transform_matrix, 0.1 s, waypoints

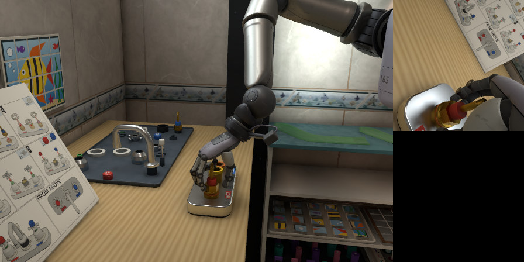R 494 -11 55, 0 0 -100, 100 6 0, 37, tips 13 15 104, 20 64 105, 5 65 105, -8 34 55. Base. Camera 622 707 396, -12 -95 -29, -99 12 1
matrix: -0.060 0.998 0.000 0.494 0.998 0.060 0.003 -0.011 0.003 0.000 -1.000 0.055; gripper: 0.037; thumb: 0.013 0.015 0.104; index: 0.020 0.064 0.105; middle: 0.005 0.065 0.105; ring: -0.008 0.034 0.055
base: 0.000 0.000 0.000

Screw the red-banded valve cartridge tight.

matrix: -0.416 0.909 -0.002 0.502 0.909 0.416 0.004 -0.012 0.004 0.000 -1.000 0.055; gripper: 0.027; thumb: 0.013 0.020 0.104; index: 0.020 0.061 0.105; middle: 0.005 0.062 0.104
